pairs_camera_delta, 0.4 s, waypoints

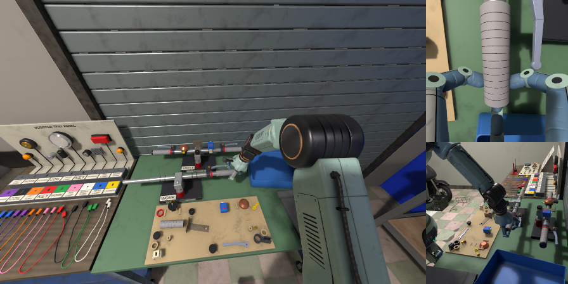R 105 177 792, -31 66 68, 39 -56 73, 28, tips 0 -24 130, 17 13 131, -17 10 129. Base. Camera 740, 0 -77 -64

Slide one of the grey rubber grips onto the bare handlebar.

position x=-19 y=+3 z=-2 rotation rx=-0.2 ry=-0.1 rz=+0.1 grip=-15 thumb thumb_x=+0 thumb_y=+10 thumb_z=-6 index index_x=-19 index_y=-14 index_z=-16 middle middle_x=+22 middle_y=-12 middle_z=-14 | base forward=+0 left=+0 turn_left=+0.1
